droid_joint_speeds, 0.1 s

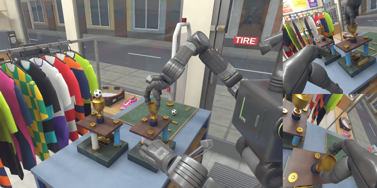R joints 135 13 -121 91 102 -94 121, 482 -108 1197, 0 0 -100, 53 -85 0, 49, tips 19 13 125, 24 75 125, 6 79 126, -10 43 56, -22 42 51. L joints 53 51 -32 97 109 -67 -12, 476 175 1137, -10 -56 -82, -64 67 -38, 96, tips 15 12 123, 21 -106 124, 4 -106 125, -13 -107 122, -28 -104 102. Torso joints 353. Base. Camera 563 691 1606, -3 -91 -40, -100 3 0

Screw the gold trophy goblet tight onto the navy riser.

[-0.01, -0.01, 0.00, -0.02, -0.01, 0.00, -0.01, 0.65, -0.027, -0.080, 0.020, 0.004, 0.029, 0.007, 0.008, 0.057, 0.019, 0.000, 0.000, 0.000, 0.000, 0.000, 0.000, 0.00, 0.00, 0.00, 0.00, 0.00, 0.00, 0.00, 0.00, 0.000, 0.000, 0.000, 0.000, 0.000, 0.000, 0.000, 0.000, 0.000, 0.000, 0.000, 0.000, 0.000, 0.000, 0.000, 0.000, 0.000, 0.000, 0.00]
